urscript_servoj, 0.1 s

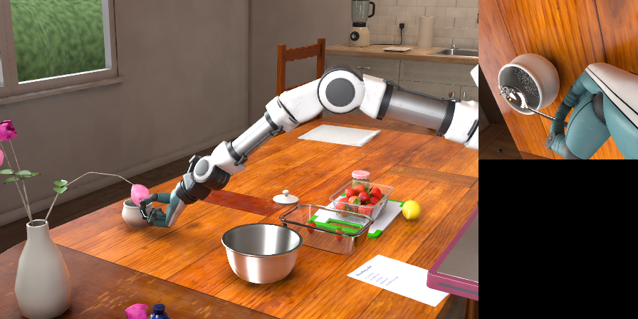R joints -21 69 0 63 48 -3 110, 1131 226 65, 84 54 -9, 9 -30 -95, 0, tips 19 38 106, 19 50 108, 7 45 62, -10 43 55. Camera 103 1327 643, 52 -80 -28, -84 -54 0
servoj([-0.3712, 1.2014, 0.0059, 1.1017, 0.8376, -0.0555, 1.9225])
rq_move(255)
set_thumb([0.019, 0.038, 0.106])
set_index([0.019, 0.050, 0.108])
set_middle([0.007, 0.045, 0.062])
set_ring([-0.010, 0.043, 0.055])

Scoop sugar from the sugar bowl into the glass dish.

servoj([-0.3882, 1.2009, -0.0229, 1.1016, 0.8487, -0.0550, 1.9263])
rq_move(254)
set_thumb([0.019, 0.044, 0.103])
set_index([0.021, 0.045, 0.104])
